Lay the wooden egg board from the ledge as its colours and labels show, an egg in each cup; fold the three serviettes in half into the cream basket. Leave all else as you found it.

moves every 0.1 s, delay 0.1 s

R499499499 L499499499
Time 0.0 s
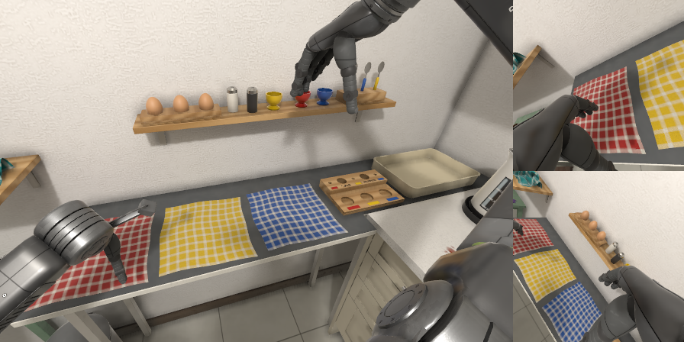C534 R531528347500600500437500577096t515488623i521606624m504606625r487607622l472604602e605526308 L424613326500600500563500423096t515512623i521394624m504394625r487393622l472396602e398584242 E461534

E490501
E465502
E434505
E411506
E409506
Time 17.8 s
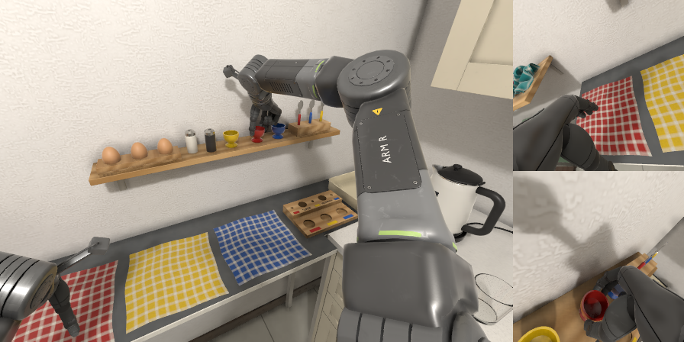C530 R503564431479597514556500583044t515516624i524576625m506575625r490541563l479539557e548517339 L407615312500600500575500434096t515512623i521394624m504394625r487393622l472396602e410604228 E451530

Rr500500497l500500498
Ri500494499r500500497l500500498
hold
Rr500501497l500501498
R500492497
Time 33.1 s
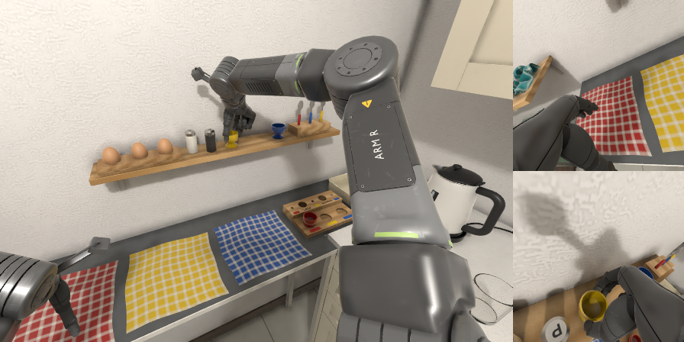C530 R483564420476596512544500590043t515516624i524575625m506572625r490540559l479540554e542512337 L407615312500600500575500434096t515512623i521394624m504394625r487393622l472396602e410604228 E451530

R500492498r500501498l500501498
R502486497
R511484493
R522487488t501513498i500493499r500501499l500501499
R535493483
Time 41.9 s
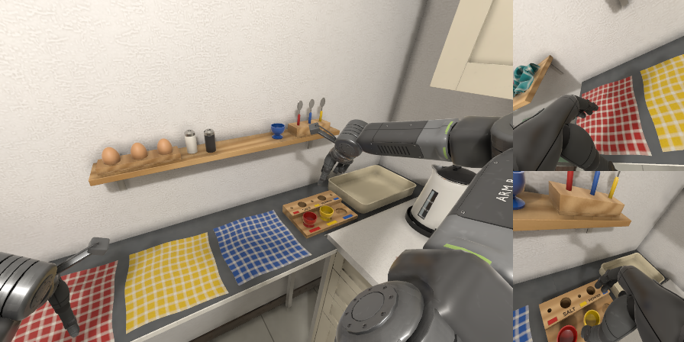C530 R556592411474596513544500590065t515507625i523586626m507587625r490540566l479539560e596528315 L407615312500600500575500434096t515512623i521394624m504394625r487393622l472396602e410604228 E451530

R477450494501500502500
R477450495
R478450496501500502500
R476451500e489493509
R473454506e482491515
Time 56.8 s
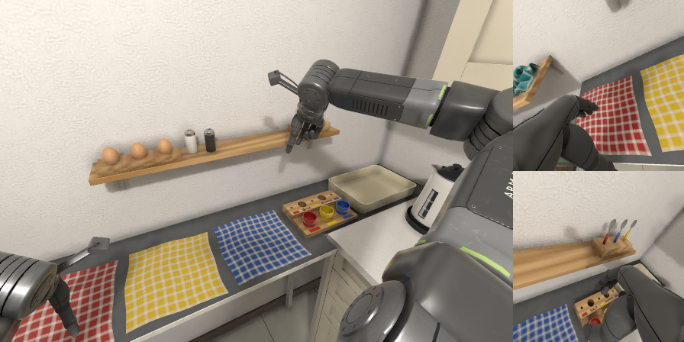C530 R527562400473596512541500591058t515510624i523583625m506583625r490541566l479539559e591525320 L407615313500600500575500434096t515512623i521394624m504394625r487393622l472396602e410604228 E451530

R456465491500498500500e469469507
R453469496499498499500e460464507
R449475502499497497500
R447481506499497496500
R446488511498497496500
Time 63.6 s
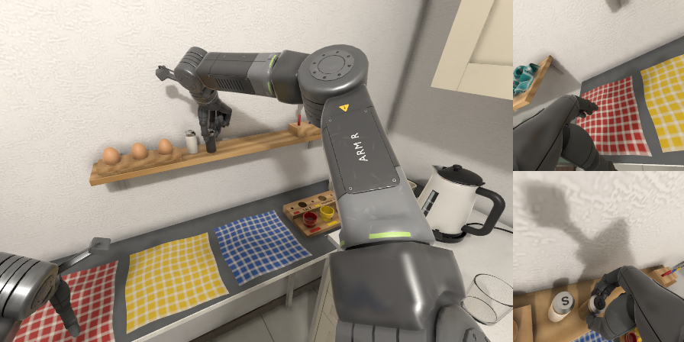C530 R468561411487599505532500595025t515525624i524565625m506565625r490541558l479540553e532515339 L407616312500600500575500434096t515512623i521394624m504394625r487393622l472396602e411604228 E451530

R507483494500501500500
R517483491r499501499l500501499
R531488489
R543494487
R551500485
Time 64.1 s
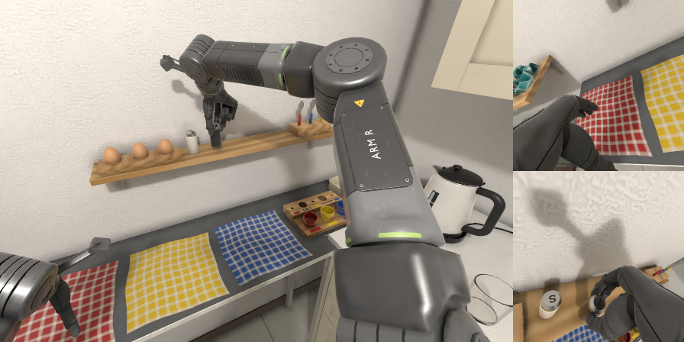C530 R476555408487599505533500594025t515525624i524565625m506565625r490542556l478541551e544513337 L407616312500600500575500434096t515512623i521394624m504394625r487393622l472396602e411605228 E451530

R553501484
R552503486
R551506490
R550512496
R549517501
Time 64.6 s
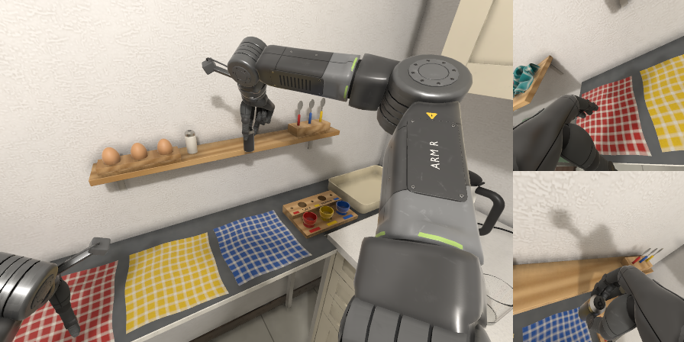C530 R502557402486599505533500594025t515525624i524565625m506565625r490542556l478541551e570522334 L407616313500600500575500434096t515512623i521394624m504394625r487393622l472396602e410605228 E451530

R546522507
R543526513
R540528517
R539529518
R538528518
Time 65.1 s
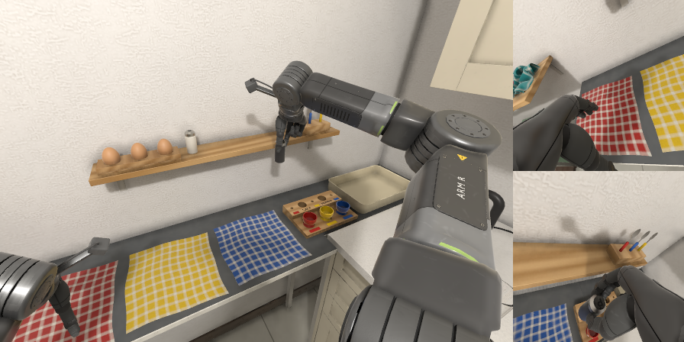C530 R524570409486599505533500595025t515525624i524565625m506565625r490542556l478541551e583544333 L407616313500600500575500434096t515512623i521394624m504394625r487393622l472396602e410604228 E451530

R538529518
R539530519
R539530519e501545498
R539530519e502534495
R539529519e501527495
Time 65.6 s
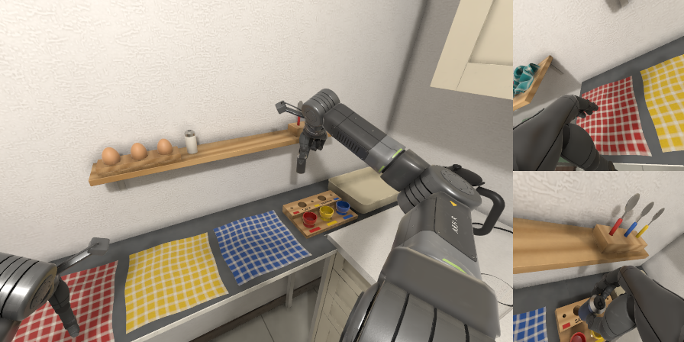C530 R544586419486599504533501595025t515525624i524565625m506565625r490542556l478541551e586567332 L407615312500600500575500434096t515512623i521394624m504394625r487393622l472396602e410604227 E451530

R539529519e500522496
R538529519
R535530520
R531532523
R525533523
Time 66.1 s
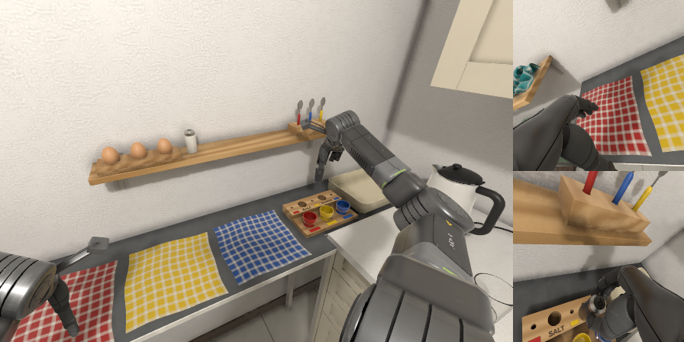C530 R563602430487599504533501595025t515525624i524565625m506565625r490542556l478541551e585573331 L407615312500600500575500434096t515512623i521394624m504394625r487393622l472396602e410604228 E451530

R518531521
R511529515
R505526507
R501522501
R500516498
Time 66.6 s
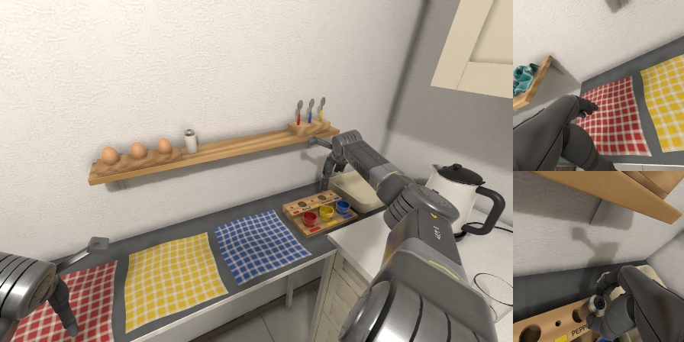C530 R570618438487599504533500595025t515525624i524565625m506565625r490542556l478541551e581575334 L407615312500600500575500434096t515512623i521394624m504394625r487393622l472396602e410604227 E451530

R500509498
R500503498
hold
hold
hold
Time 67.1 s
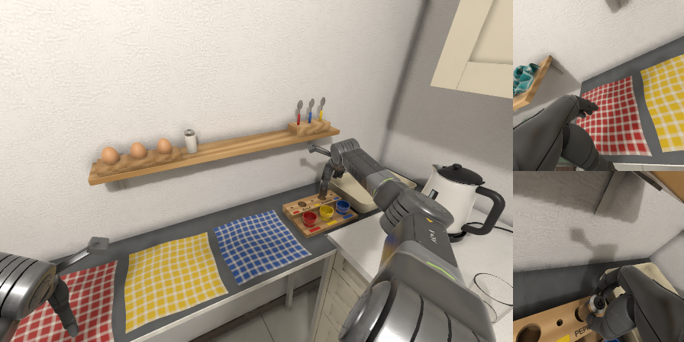C530 R570622438487599505533500594025t515525624i524565625m506565625r490542556l478541551e581576334 L407615312500600500575500434096t515512623i521394624m504394625r487393622l472396602e410604227 E451530

R500499498
R499501498
R499503498
R499503498i498493498m500495499r500501499
R499503498
R500503498
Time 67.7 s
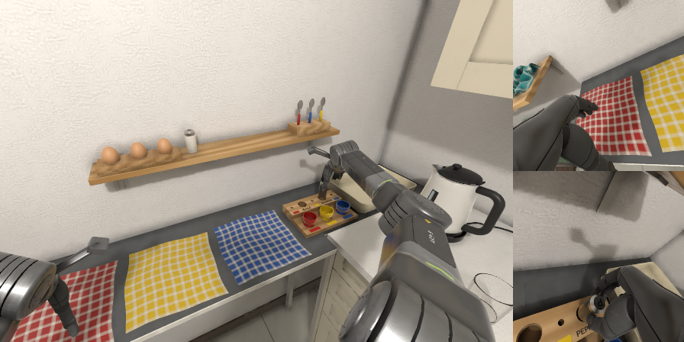C530 R569624438487599505533500594025t515525624i523565625m506565625r490543556l478541551e580577334 L407615312500600500575500434096t515512623i521394624m504394625r487393622l472396602e410604228 E451530

R500504498
R500504497
R499504497
R500503498
R500503498
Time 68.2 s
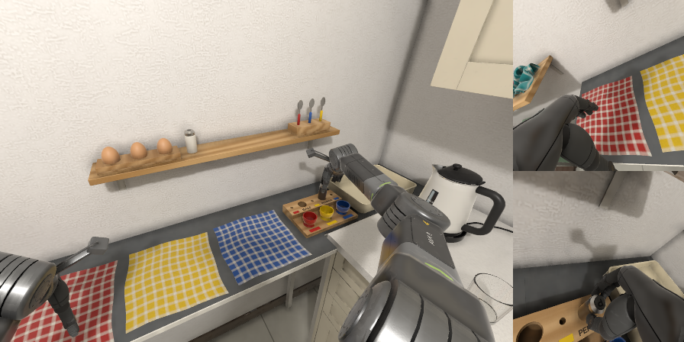C530 R569627438487599505533500594025t515525624i523565625m506565625r490543556l478541551e580579334 L407615312500600500575500434096t515512623i521394624m504394625r487393622l472396602e410604228 E451530

R500505498
R499498498
hold
hold
hold
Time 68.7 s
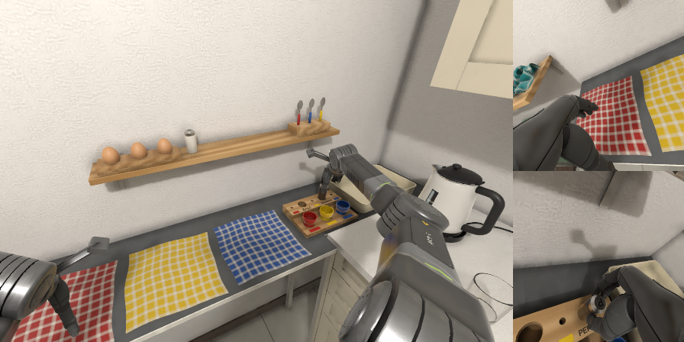C530 R569627438487599505533500594025t515525624i523565625m506565626r490543556l478541551e579579334 L407615312500600500575500434096t515512623i521394624m504394625r487393622l472396602e410604228 E451530

hold
hold
R500498498500499500500
R500497499
hold
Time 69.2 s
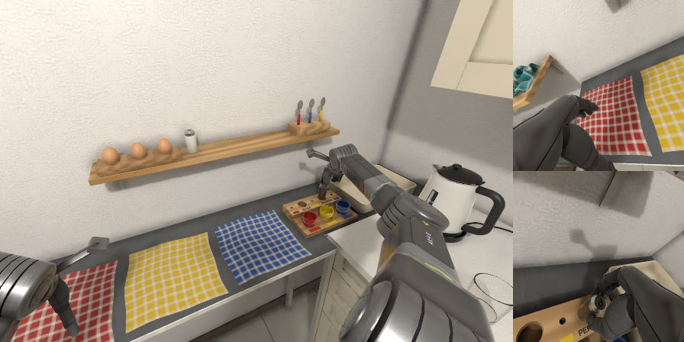C530 R569627438487599504532500595025t515525624i523565625m506565626r490543556l478541551e579579334 L407615312500600500575500434096t515512623i521394624m504394625r487393622l472396602e410604228 E451530

R500498499
R500500498
R500501498
R500502498
R500503498
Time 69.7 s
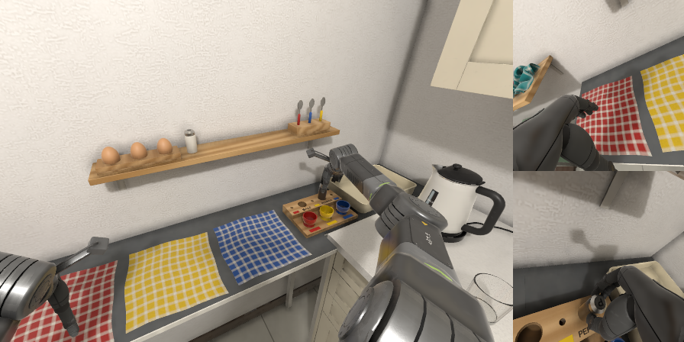C530 R569627439487599505532500595025t515525624i523565625m506565626r490543556l478541551e579579334 L407615312500600500575500434096t515512623i521394624m504394625r487393622l472396602e410604228 E451530

R500498498
hold
hold
hold
hold
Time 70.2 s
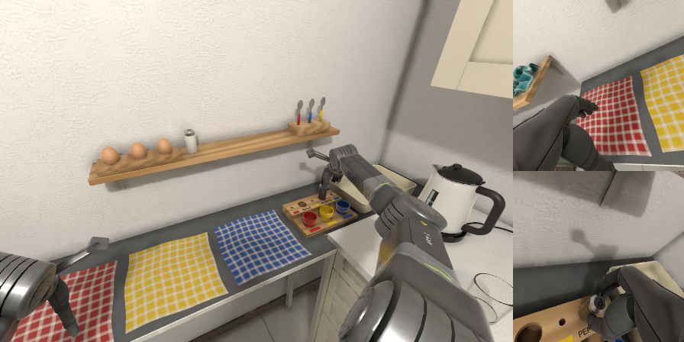C530 R569627438487599504532500595025t515525624i523565625m506565626r490543556l478541551e579579334 L407615312500600500575500434096t515512623i521394624m504394625r487393622l472396602e410604228 E451530

hold
hold
R500499498
R500501498
R500502498
R500503498
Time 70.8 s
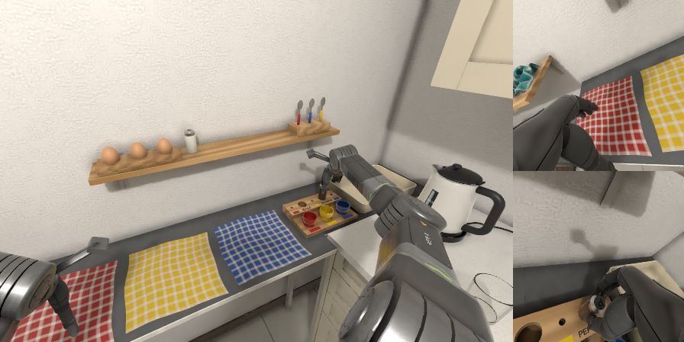C530 R569628439487599504532500595025t515525624i523565625m506565626r490543556l478541551e578580334 L407615312500600500575500434096t515512623i521394624m504394625r487393622l472396602e410604228 E451530

R500502497
R499502497
R499502498
R500503498
R500503498
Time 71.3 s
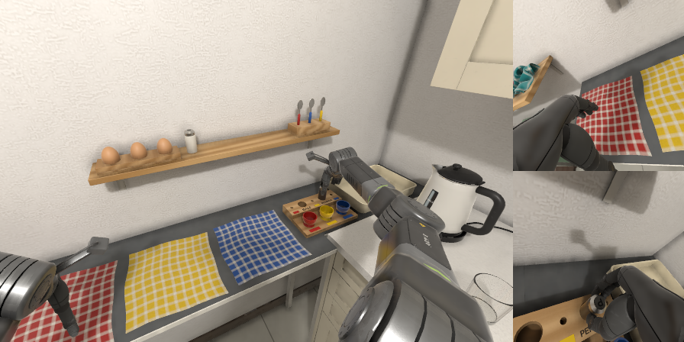C530 R569630439487599504532500595025t515525624i523565625m506565626r490543556l478541551e578581334 L407615312500600500575500434096t515512623i521394624m504394625r487393622l472396602e410604228 E451530

R500502498t501511498m500494497
R500502498
R500502498
R500502497
R500502498
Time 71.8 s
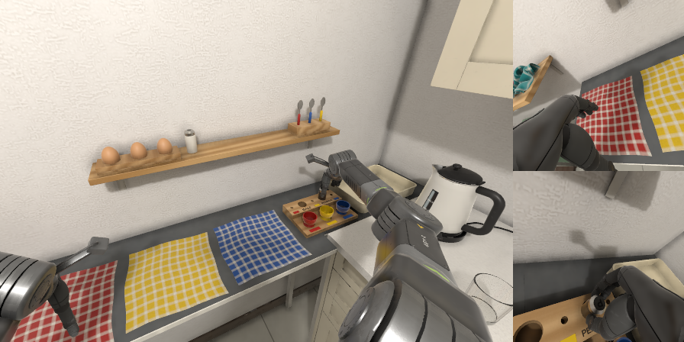C530 R569633438487599504532500595025t515524624i523565625m506565625r490543556l478541551e578582334 L407615312500600500575500434096t515512623i521394624m504394625r487393622l472396602e410604228 E451530

R500501498
hold
Ri500495499m500495499
hold
hold
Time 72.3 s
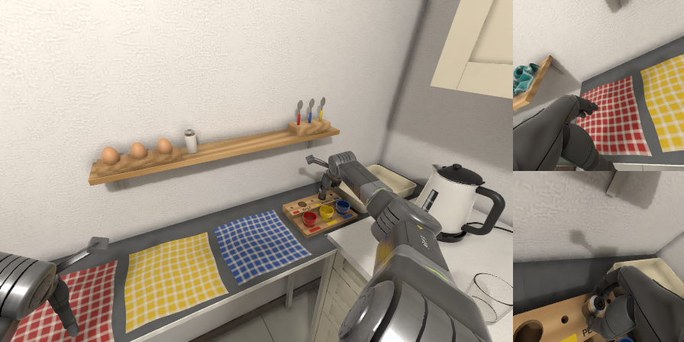C530 R569633439487599504532500595025t515525624i524565625m506565625r490543556l478541551e577582334 L407615312500600500575500434096t515512623i521394624m504394625r487393622l472396602e410604228 E451530

Rt501508499i499496499m500496499
Rt500502500i500499500m500499500
Rt500499500i500501500m500501500
Rt500499500i500501500
Rt500498500i500502500m500502500
Rt500498500i500503500m500503500
Rt500494500i500508500m500508500r500499502l500499502
Rt500492500i500510500m500511500r500499504l500499503
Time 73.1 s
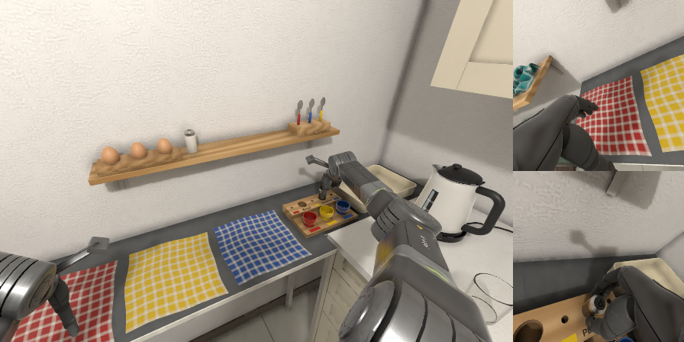C530 R569633438487599504532500595032t515521624i524569626m507569626r490543556l478541551e577582334 L407615312500600500575500434096t515512623i521394624m504394625r487393622l472396602e410604228 E451530

Rt500495500
Rr500499506l501499505
Rr500500504
Rr500501503l500500503
Rr500500502l500500502
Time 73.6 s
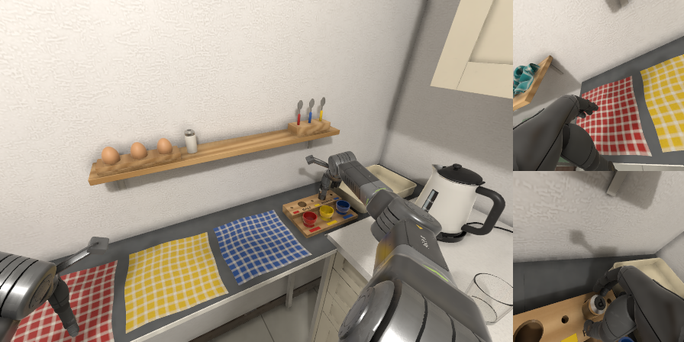C530 R569633438487599504532500595048t515515624i524578626m507579626r490542563l478540557e577582334 L407615312500600500575500434096t515512623i521394624m504394625r487393622l472396602e410604228 E451530

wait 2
Rr500499501l501500501
Re502493501
Rr500499501e504486502
R500498498e505481502
Re503484503
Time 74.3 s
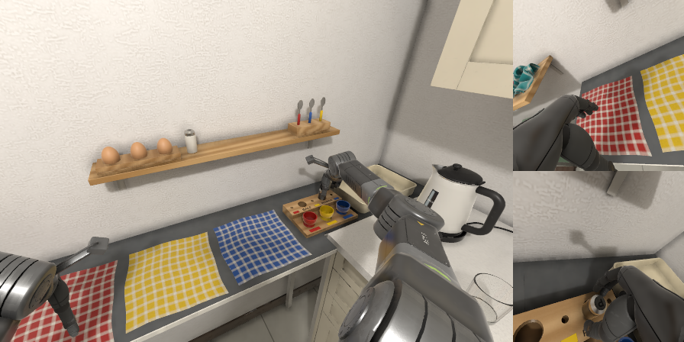C530 R569633438487599504532500595048t515515624i524578626m507579626r490540566l479539559e579577335 L407615312500600500575500434096t515512623i521394624m504394625r487393622l472396602e410604228 E451530

Re501487504
Re500488503
Re500488502
hold
Re499493501
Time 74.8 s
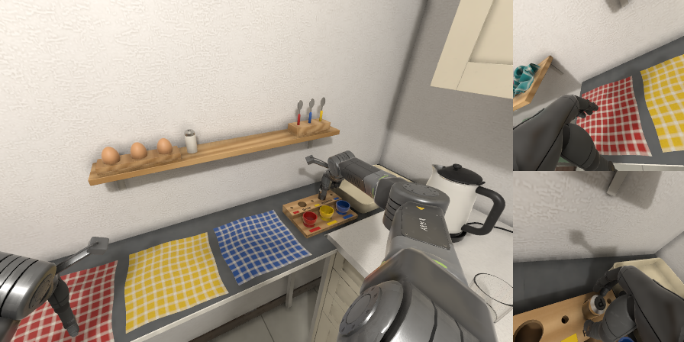C530 R569633438487599504532500595048t515515624i524578626m507579626r490540566l479539559e580570336 L407615312500600500575500434096t515512623i521394624m504394625r487393622l472396602e410604228 E451530

hold
Re498492502
hold
Re498493501
hold
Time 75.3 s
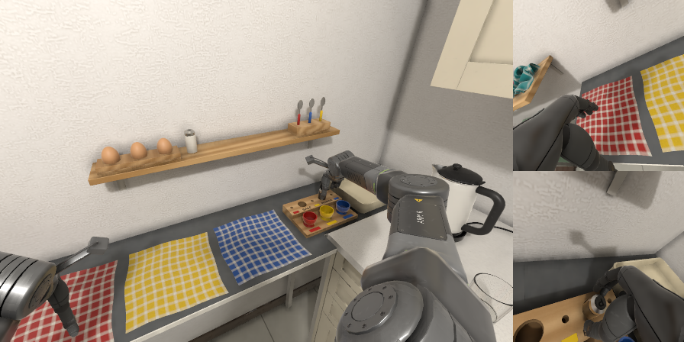C530 R569633438487599505532500595048t515515624i524578626m507579626r490540566l479539559e580567337 L407615312500600500575500434096t515512623i521394624m504394625r487393622l472396602e410604228 E451530

Re497494503
hold
hold
Re498497502
hold
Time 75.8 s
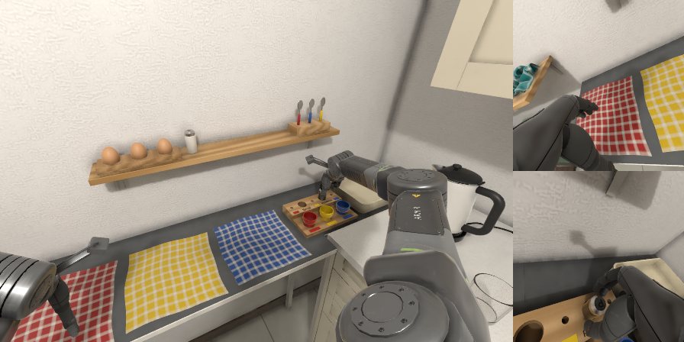C530 R569633438487599504532500595048t515515624i524578626m507579626r490540566l479539559e579564337 L407615312500600500575500434096t515512623i521394624m504394625r487393622l472396602e410604228 E451530

Re498495502
hold
Re497495503
hold
R500493498500501500500
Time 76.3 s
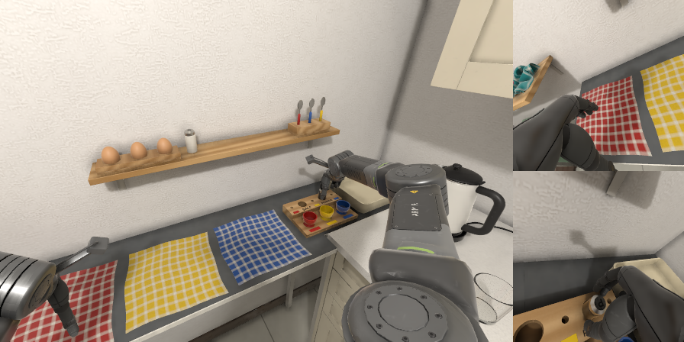C530 R569633438487599504532500595048t515515624i524578626m507579626r490540566l479539559e578562338 L407615312500600500575500434096t515512623i521394624m504394625r487393622l472396602e410604228 E451530

R500487497
R500476497
R499467496
R493461490
R484458482501501501500
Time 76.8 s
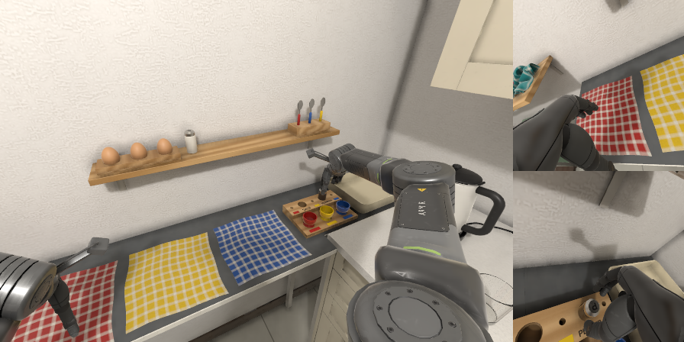C530 R569624438487599505533500594048t515515624i524578626m507579626r490540566l479539560e583559335 L407615312500600500575500434096t515512623i521394624m504394625r487393622l472396602e410604227 E451530

R476457475501502502500
R472459470501503503500e520498483
R469462468501502503500e516502486 Le501502503
R468464469501502503500
R466463471
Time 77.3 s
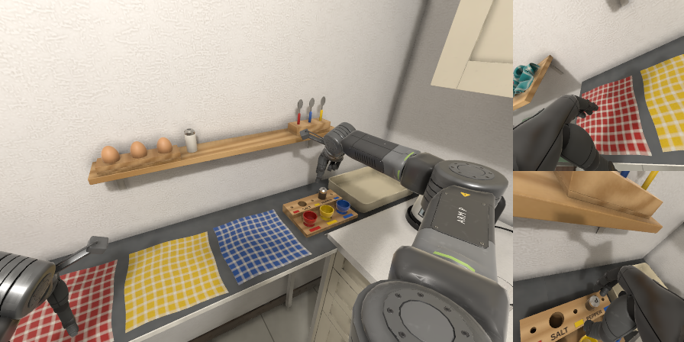C530 R556603425483598508536499593048t515515624i524578626m507579626r490540566l479539560e593557327 L407614312500600500575500434096t515512623i521394624m504394625r487393622l472396602e410604228 E451530

R463464473500501502500
R462464476500501503500
R460465477500501503500
R460465478500501503500
R459465479
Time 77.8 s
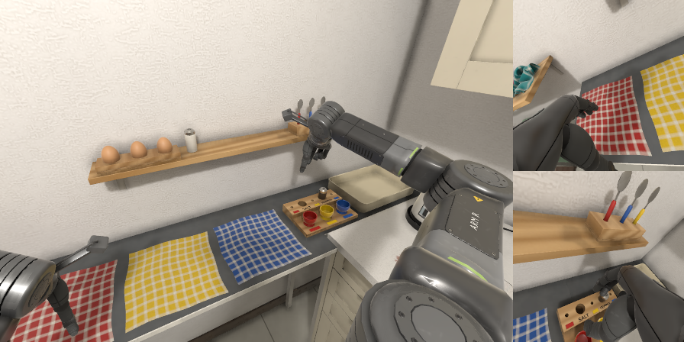C530 R538585413479597509539499592048t515515624i524578626m507579626r490540566l479539560e590556329 L407614312500600500575500434096t515512623i521394624m504394625r487393622l472396602e410604228 E451530

R460464480501500502500
R459464480501500502500
R460465480501501502500e476492517
R459464479500501502500e473488516
R461464480500501502500
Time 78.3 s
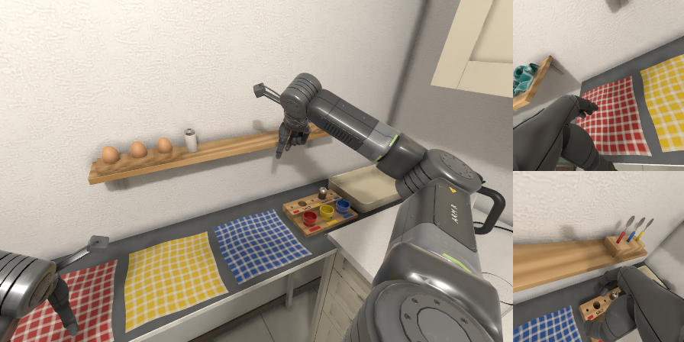C530 R518568403476596511540499592048t515515624i524578626m507579626r490540566l479539560e579554338 L407615313500600500575500434096t515512623i521394624m504394625r487393622l472396602e410604228 E451530

R460464479501500502500
R458466482501500502500
R456468486501501502500
R452472492500501500500
R449477498499500497500e449479512
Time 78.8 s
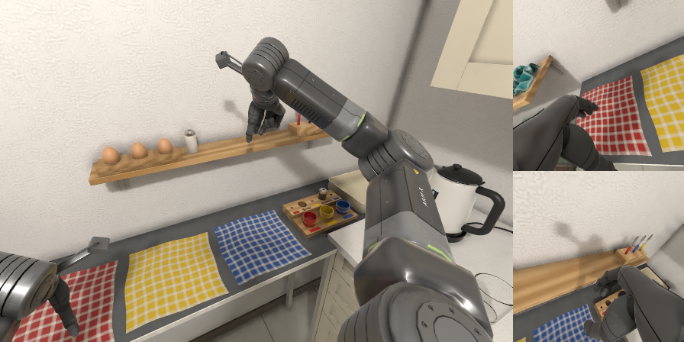C530 R496551395473595513541500591048t515515624i524578626m507579626r490540566l479539560e560546346 L407615313500600500575500434096t515512623i521394624m504394625r487393622l472396602e410604228 E451530

R447483506498500495500e445477508
R447488512498500495500
R447493517498500495500
R449497521498500495500
R452499521498500495500
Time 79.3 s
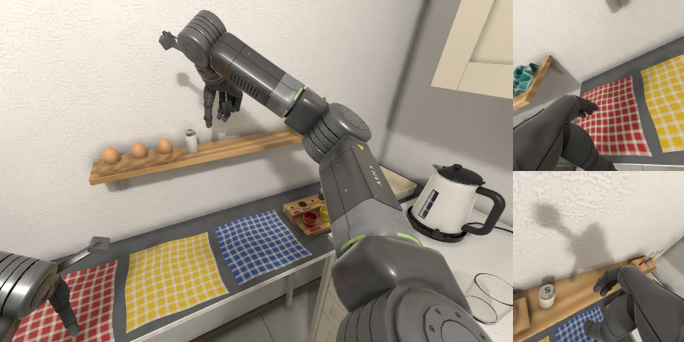C530 R473545400480598509541500591048t515515624i524578626m507579626r490540566l479539560e536537348 L407615312500600500575500434096t515512623i521394624m504394625r487393622l472396602e411604228 E451530

R457500519498500495500
R469505514499500496500
R481514509
R492519505
R499517502
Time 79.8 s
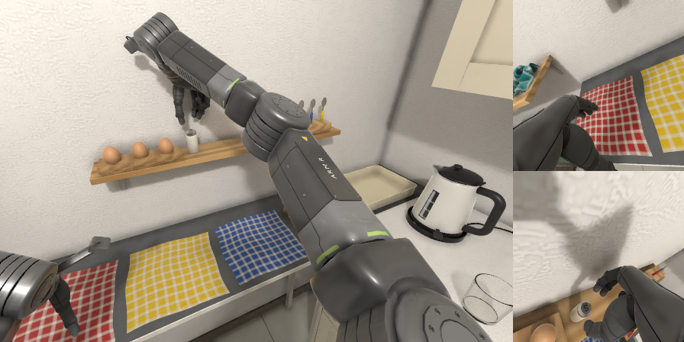C530 R454549409488599505541500591048t515515624i524578626m507579626r490540566l479539560e510534343 L407615313500600500575500434096t515512623i521394624m504394625r487393622l472396602e411604228 E451530

R501510500
hold
R499499497
hold
hold
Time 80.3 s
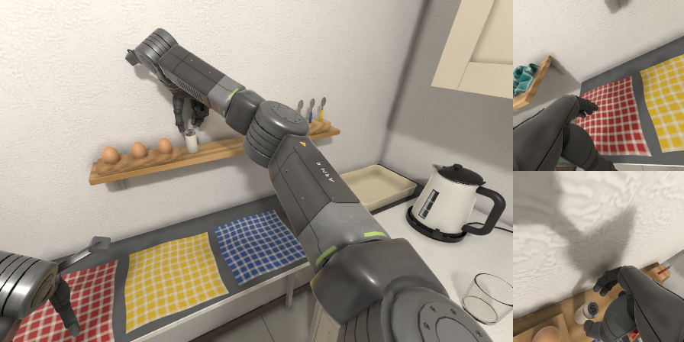C530 R453553409487599506541500591048t515515624i524578626m507579626r490540566l479539560e511536344 L407615312500600500575500434096t515512623i521394624m504394625r487393622l472396602e411604228 E451530

R501501498
R502504498
R502507498500499500500e507502502
R502509498
R501510497
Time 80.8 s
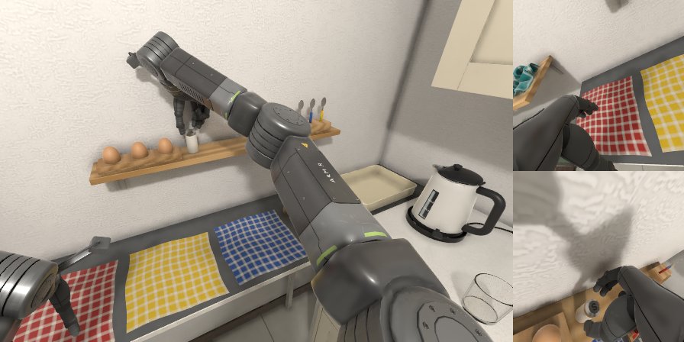C530 R454555409487599506541500591048t515515624i524578626m507579626r490540566l479539560e513537345 L407615312500600500575500434096t515512623i521394624m504394625r487393622l472396602e411604228 E451530

R500511497
R500509498
R500505498
R501502498
hold
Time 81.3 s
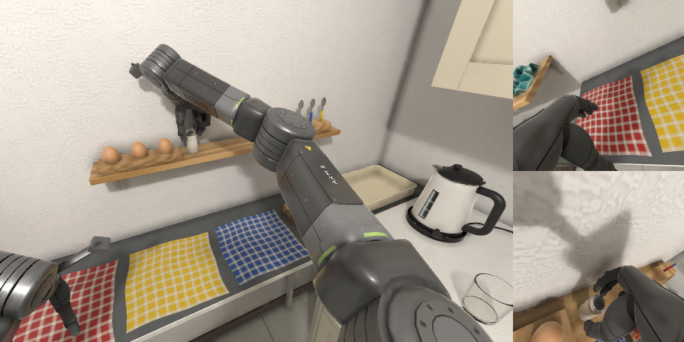C530 R454560409487599506541500591048t515515624i524578626m507579626r490540566l479539560e515539346 L407615312500600500575500434096t515512623i521394624m504394625r487393622l472396602e411604228 E451530

hold
hold
Rt500505500i500495500m500494500
hold
Rt500505500i500494500m500494500
Rt500504500i500494500m500494500
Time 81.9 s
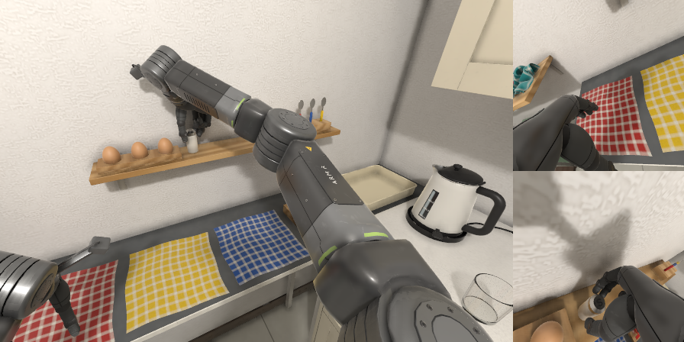C530 R454560409487599505541500591038t515520624i524573626m507573626r490540566l479539560e515539346 L407615312500600500575500434096t515512623i521394624m504394625r487393622l472396602e411604228 E451530

Rt500504500i500494500m500494500
Rt500504500i500494500m500494500
Rt500505500i500494500m500494500
Rt500502500i500494500m500494500
Rt500503499i499498499m500498499
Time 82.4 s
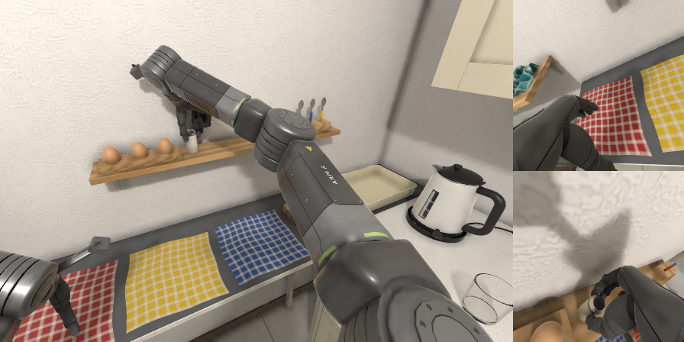C530 R454560409487599506541500591027t515523625i524565626m507565626r490540566l479539560e515539346 L407615312500600500575500434096t515512623i521394624m504394625r487393622l472396602e411604228 E451530

Rt501509498i499497499m500498498r500500499l500500499
Rt501514497i499496499m499496498r500500497l500500497
Ri499495498m499495498
Rt501513497i499493498m500493498r500500497l501500497
Rr500500497
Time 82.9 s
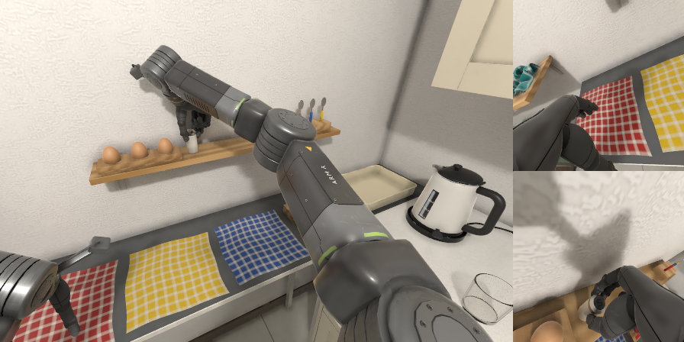C530 R454560409487599505541500591025t515525624i524565625m506565625r490540563l479539556e515539346 L407615312500600500575500434096t515512623i521394624m504394625r487393622l472396602e411604228 E451530

Rm500494498l501501498
Rr500500497l500500498
hold
R500497498i499493498r500501497l500500498
R501492497
R504486495
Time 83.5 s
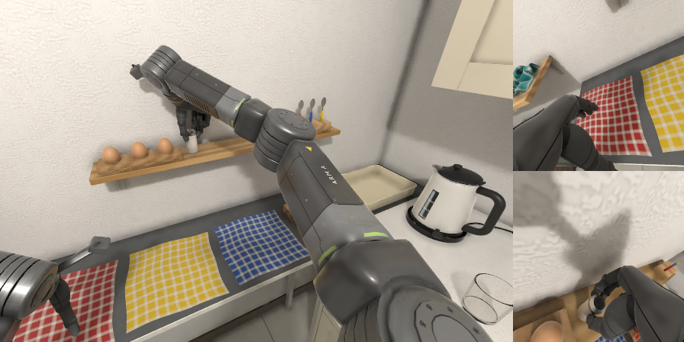C530 R454560409487599505541500591025t515525624i524565626m506565626r490540558l479540553e515539346 L407615312500600500575500434096t515512623i521394624m504394625r487393622l472396602e411604228 E451530

R512483491r500501499l500501499
R522484489
R535490487
R545497485r499501499l500501499
R550501484
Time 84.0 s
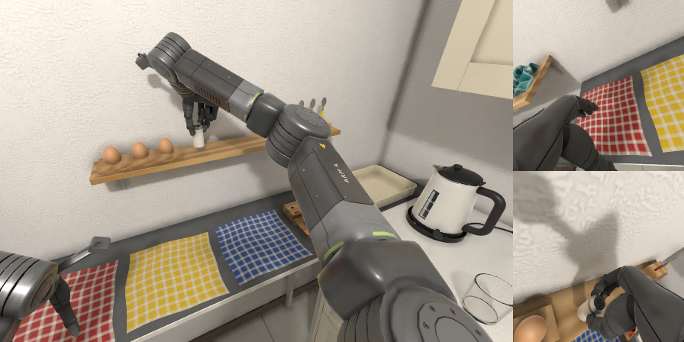C530 R464554405487599506541500591025t515525624i524565625m506565626r490541557l478541552e529540348 L407615312500600500575500434096t515512623i521394624m504394625r487393622l472396602e411604228 E451530

R550501483e551509502
R550502484e549508499
R549504486e548511496
R549509490e547512493
R548514495
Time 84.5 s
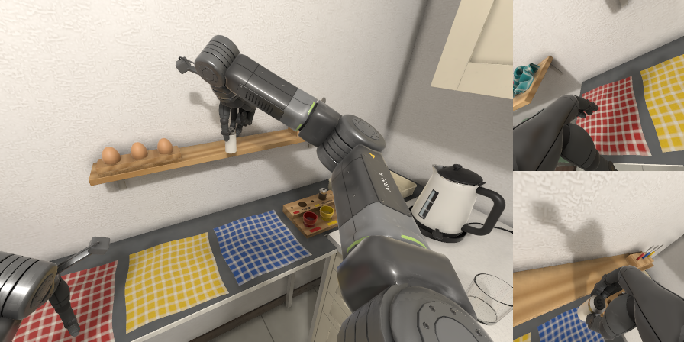C530 R489557398487599506541500591025t515525624i524565625m506565626r490542556l478542551e554545347 L407615312500600500575500434096t515512623i521394624m504394625r487393622l472396602e410605228 E451530

R545520502
R543526508
R539529512
R535531515
R533532516
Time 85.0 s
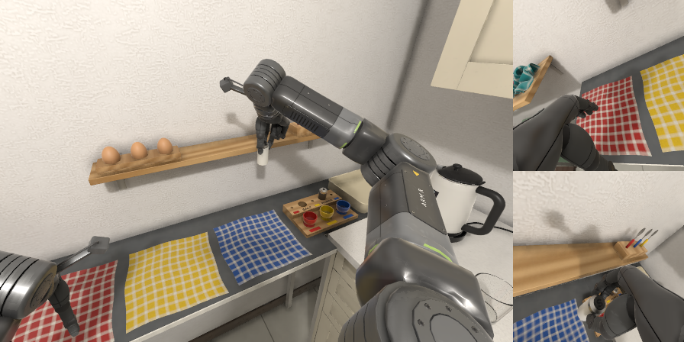C530 R511569402487599506541500591025t515525624i524565625m506565626r490542556l478542551e573552341 L407615313500600500575500434096t515512623i521394624m504394625r487393622l472396602e410604228 E451530

R534533517
R534532517
R534532517
R534532517
R534533517
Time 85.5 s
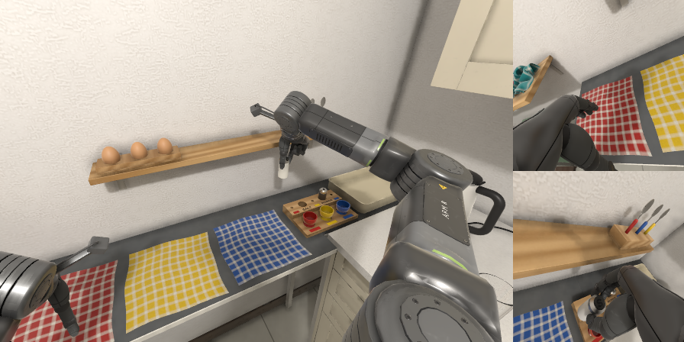C530 R528587411487599505540500591025t515525624i524565625m506565626r490542556l478542551e584556334 L407615312500600500575500434096t515512623i521394624m504394625r487393622l472396602e410604228 E451530

R534533517
R532533518
R529534521
R523535523
R516534521
